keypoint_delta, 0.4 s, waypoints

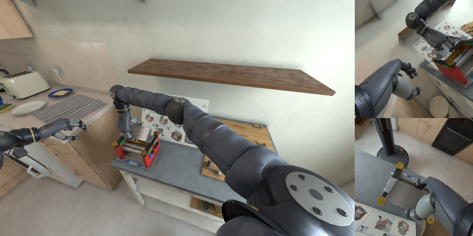R -212 462 453, 38 87 30, -33 44 -84, 57, tips 15 13 124, 24 88 125, 6 82 125, -10 43 56, -22 41 51. L -470 422 407, 33 84 43, -51 54 -68, 30, tips 15 -24 124, 24 -70 125, 6 -69 125, -10 -40 66, -22 -39 59. Base. Head -33 39. Camera 617, 0 63 78, 100 0 0

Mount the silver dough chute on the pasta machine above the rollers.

R500503500495507488506493514t501509500i499491500m500499500r500500500l501499500 L500500500498502497503497503t500500500i500500500m500501500r500500500l500500500 E501500
